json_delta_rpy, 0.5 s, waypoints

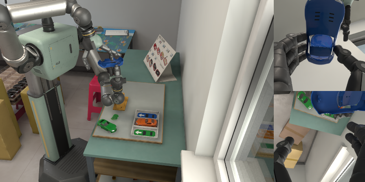R 466 -88 489, 19 17 -97, 67 70 25, 104, tips 0 -62 145, 23 60 147, 0 60 147, -23 103 129. L 481 27 435, -2 -6 100, 69 -73 -3, 52, tips 0 38 144, 23 -31 146, 0 -32 146, -23 -32 146. Base. Camera 1099 -900 995, -39 74 -55, 88 47 2

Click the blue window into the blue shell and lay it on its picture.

{"right": {"position": {"x": 43.8, "y": -113.3, "z": -27.6}, "rotation": {"roll": -9.9, "pitch": 6.4, "yaw": 3.6}, "thumb": {"thumb_x": 0.0, "thumb_y": 0.1, "thumb_z": -0.3}, "index": {"index_x": 0.0, "index_y": -0.3, "index_z": 0.7}, "middle": {"middle_x": 0.0, "middle_y": 0.0, "middle_z": 0.2}, "ring": {"ring_x": 0.0, "ring_y": -0.4, "ring_z": 0.3}}, "left": {"position": {"x": 50.6, "y": -32.8, "z": -60.7}, "rotation": {"roll": 40.6, "pitch": 16.3, "yaw": -1.3}, "grip": 0.30, "thumb": {"thumb_x": 0.0, "thumb_y": -34.9, "thumb_z": -11.7}, "index": {"index_x": 0.0, "index_y": 18.6, "index_z": -4.8}, "middle": {"middle_x": 0.0, "middle_y": 19.7, "middle_z": -4.8}, "ring": {"ring_x": 0.0, "ring_y": 18.9, "ring_z": -4.8}}, "base": {"forward": 0.0, "left": -0.1, "turn_left": 0.0}}
